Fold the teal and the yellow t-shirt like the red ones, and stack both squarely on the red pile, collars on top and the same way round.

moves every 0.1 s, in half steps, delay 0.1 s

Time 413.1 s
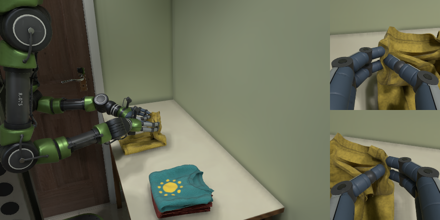C524 R484638516584526547551487415001t500492643i512509646m488510646e380611421 L473638542593526527524514404000t500507643i512491646m488492645e333611537

R460540482506500483500 L460538484508500483500
R464538483506500485500 L464538485506500487500
R470534486506500487500 L467534487506500489500
R475528489503500490500 L475528489503502490500
R479524491503500492500 L479522491503502492500
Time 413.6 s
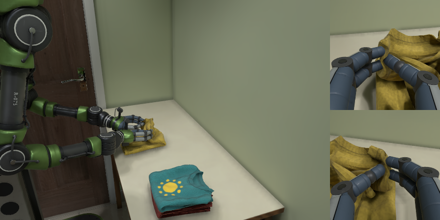C524 R476646513587514548549485414001t500492643i512509646m488510646e377609416 L466646539595514528526516405000t500507643i512491646m488492645e326609538

R485516492 L485516494503500494500
R489510494501500496500 L489510494
L494506497
hold
hold
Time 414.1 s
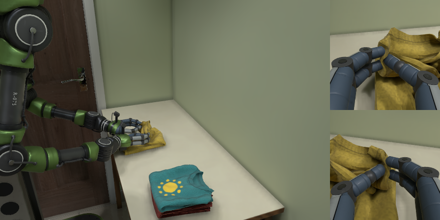C524 R474649511587511548549484414001t500492643i512509646m488510646e376608414 L463649537595511528526516405000t500507643i512491646m488492645e325608539

hold
hold
hold
R500500500
R502500502 L502498500
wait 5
R496500497 L496502497500500498500
